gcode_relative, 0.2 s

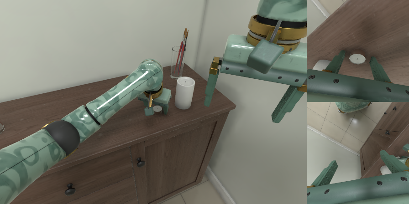R 474 -36 260, 0 0 -100, 0 100 0, 110. L 658 199 19, 33 0 -94, 1 100 1, 64. Camera 193 31 473, 71 28 -65, 37 -93 0

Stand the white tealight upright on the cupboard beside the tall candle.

T2 G91 G1 X-0.7 Y-0.3 Z2.0
